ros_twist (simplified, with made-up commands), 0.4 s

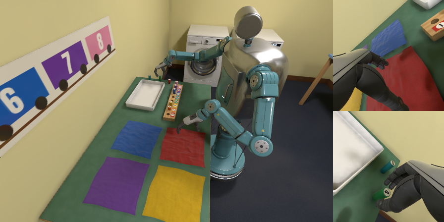R 550 -463 57, -1 0 -100, 96 -26 -1, 38, tips 15 20 125, 21 73 125, 4 74 126. L 402 242 83, 0 0 -100, -100 0 0, 96, tips 15 12 123, 21 -106 124, 4 -106 125. Base. Camera 576 897 818, -5 -75 -66, -100 6 1

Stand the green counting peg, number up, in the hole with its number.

right_twist: {linear: {x: -0.002, y: 0.000, z: -0.035}, angular: {x: 0.00, y: 0.00, z: 0.00}}
right_gripper: {position: 0.038}
right_thumb: {thumb_x: 0.000, thumb_y: 0.000, thumb_z: 0.000}
right_index: {index_x: 0.000, index_y: 0.000, index_z: 0.000}
right_middle: {middle_x: 0.000, middle_y: 0.000, middle_z: 0.000}
left_twist: {linear: {x: 0.000, y: 0.000, z: 0.000}, angular: {x: 0.00, y: 0.00, z: 0.00}}
left_gripper: {position: 0.096}
left_thumb: {thumb_x: 0.000, thumb_y: 0.000, thumb_z: 0.000}
left_index: {index_x: 0.000, index_y: 0.000, index_z: 0.000}
left_middle: {middle_x: 0.000, middle_y: 0.000, middle_z: 0.000}
cmd_vel: {linear: {x: 0.000, y: 0.000}, angular: {z: 0.000}}
